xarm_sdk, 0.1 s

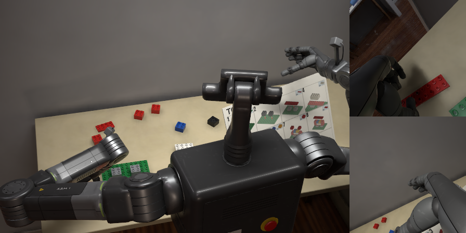R 370 -335 383, 51 74 -43, 82 -57 -1, 96, tips 15 -12 123, 21 106 124, 4 106 125, -13 107 122, -28 104 102. L 350 330 52, 0 0 -100, -31 -95 0, 25, tips 16 -19 106, 16 -75 107, 6 -44 74, -10 -40 66, -21 -39 60. Base. Camera -701 433 1297, 69 -26 -67, -33 -94 3
right.set_servo_cartesian([369.7, -335.0, 383.4, -179.2, -64.4, 54.5])
right.set_gripper_position(850)
right.move_thumb(14.9, -12.0, 123.1)
right.move_index(21.1, 105.6, 124.2)
right.move_middle(3.9, 106.3, 125.3)
right.move_ring(-12.5, 106.7, 121.6)
right.move_little(-28.2, 104.4, 102.2)
left.set_servo_cartesian([349.5, 330.5, 52.2, 179.9, -0.2, -17.8])
left.set_gripper_position(221)
left.move_thumb(16.1, -19.2, 106.1)
left.move_index(16.4, -74.8, 107.2)
left.move_middle(6.0, -43.5, 74.0)
left.move_ring(-9.6, -40.2, 65.6)
left.move_little(-21.0, -39.4, 59.6)
base.move(0.0, 0.0, 0.0)

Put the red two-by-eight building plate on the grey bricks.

right.set_servo_cartesian([369.8, -335.3, 383.5, -179.1, -64.5, 54.4])
left.set_servo_cartesian([350.5, 323.0, 41.8, 180.0, 0.3, -15.3])
left.set_gripper_position(217)
left.move_thumb(16.1, -18.3, 105.9)
left.move_index(16.3, -74.2, 107.3)
left.move_middle(6.0, -43.5, 73.9)
left.move_ring(-9.7, -40.3, 65.6)
left.move_little(-20.7, -39.4, 59.6)
base.move(-0.2, 0.2, 0.0)
